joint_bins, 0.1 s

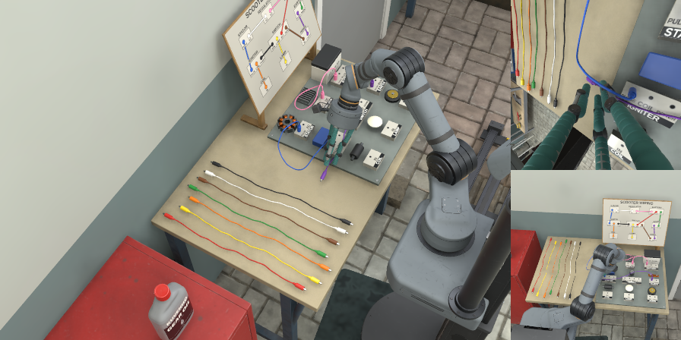R joints 67 -44 44 100 18 61 57, 486 -156 44, 3 48 -88, 85 -47 -23, 24. Torso joints 771. Base. Camera 2 911 1653, 34 -46 -82, -85 -52 -6

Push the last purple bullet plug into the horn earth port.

127 125 129 131 132 123 128 47 128 128 128 128
